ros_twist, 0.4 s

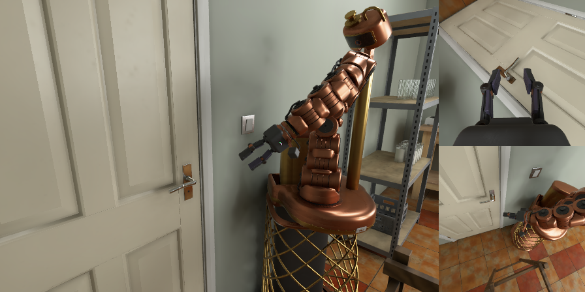R 290 -317 1149, 2 -78 -62, 43 -56 71, 46. Camera 1036 -369 1389, -97 -5 -25, -5 100 -2

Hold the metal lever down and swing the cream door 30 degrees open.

twist: {linear: {x: -0.043, y: -0.132, z: -0.044}, angular: {x: 0.02, y: -0.48, z: -0.53}}
gripper: {position: 0.046}
